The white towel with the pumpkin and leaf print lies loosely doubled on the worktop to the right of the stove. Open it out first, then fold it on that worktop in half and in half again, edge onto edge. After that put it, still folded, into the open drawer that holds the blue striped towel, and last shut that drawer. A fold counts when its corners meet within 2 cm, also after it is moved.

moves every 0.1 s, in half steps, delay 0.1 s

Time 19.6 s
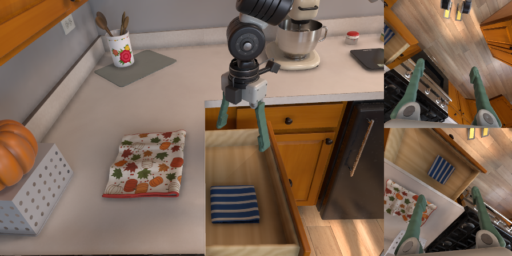C537 R522615390500600500568500427124e558495442 L611597301500600500568500427124e673484271

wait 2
R500498500 L500504500
Re503504503 L500510500e496512493
Re505506503 L500514500e496520489
Re506510504 L500514500e496522489
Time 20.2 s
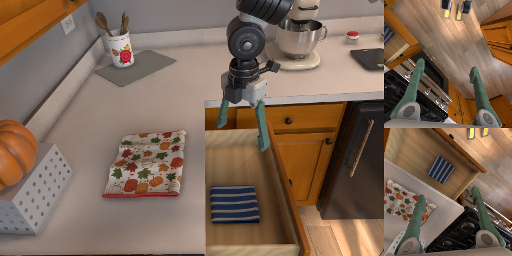C537 R522615390500600500568500427124e559496442 L611599302500600500568500427124e672487270

Re508508504 L500514500500500500500e497522490
R500498500e508510504 L500520500e495526491
Re510512505 L500524500e494528489
Re510516505 L500524500e496532489
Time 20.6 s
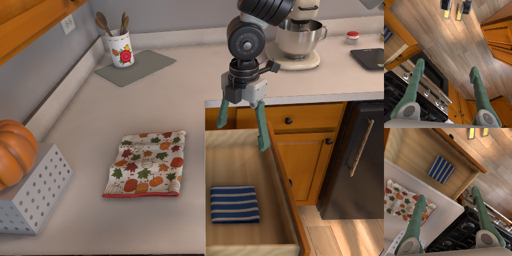C537 R522614390500600500568500427124e561499443 L611603302500600500568500427124e671492268

Re512518505 L500528500e496534489
Re512518505 L500532500e494538489
Re514518504 L500532500e494540489
R500498500e515520501 L500534500e494542489
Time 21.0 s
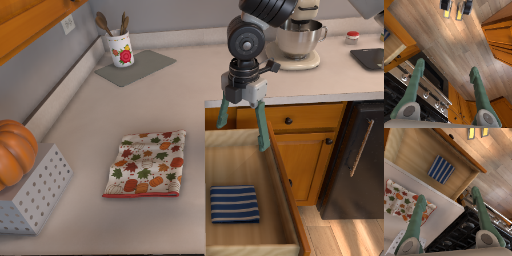C537 R522615390500600500568500427124e563503444 L611610301500600500568500427124e670500265

Re515520501 L500538500e494544489
Re515522501 L500540500e494544489
Re515524501 L500540500e494546489
Re516524499 L500542500e494548487
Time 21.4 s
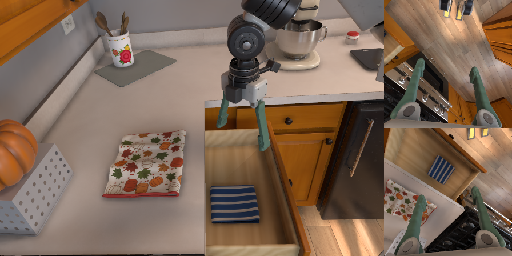C537 R522614390500600500568500427124e566508445 L611619301500600500568500427124e669510263

Re516522499 L500542500e492548488
Re516522497 L500544500e490548488
Re516522497 L500544500e490548488
Re515522495 L500546500e490548488
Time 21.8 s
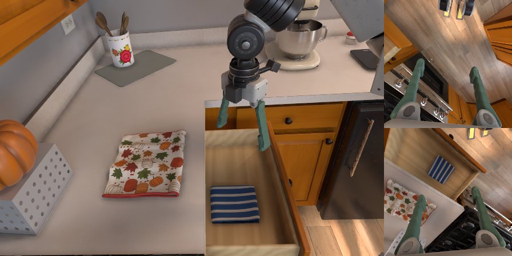C537 R522614390500600500568500427124e570513444 L611628302500600500568500427124e667521260

Re515522495 L500546500e490548488
Re515522495 L500542500e493546490
Re515522495 L500540500e493544490
Re517522493 L500538500e493542492
